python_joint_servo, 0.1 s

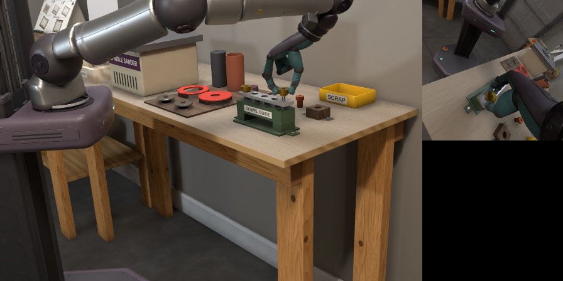R joints 26 71 71 51 -35 112 -127, 576 19 107, 0 0 -100, -90 44 0, 22, tips 14 29 124, 23 65 125, 6 67 125, -10 43 56, -22 42 51. Torso joints 559. Base. Camera 411 -1158 421, -1 94 -34, 100 -1 -6
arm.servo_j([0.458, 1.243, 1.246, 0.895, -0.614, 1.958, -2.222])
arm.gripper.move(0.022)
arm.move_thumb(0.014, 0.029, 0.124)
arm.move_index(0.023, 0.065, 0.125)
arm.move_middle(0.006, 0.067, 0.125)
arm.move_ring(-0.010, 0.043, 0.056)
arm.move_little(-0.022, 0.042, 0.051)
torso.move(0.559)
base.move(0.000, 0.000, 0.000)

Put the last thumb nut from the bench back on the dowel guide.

arm.servo_j([0.464, 1.248, 1.243, 0.906, -0.617, 1.947, -2.225])
arm.gripper.move(0.007)
arm.move_thumb(0.017, 0.050, 0.117)
arm.move_index(0.022, 0.053, 0.121)
arm.move_middle(0.006, 0.055, 0.121)
arm.move_little(-0.021, 0.041, 0.051)
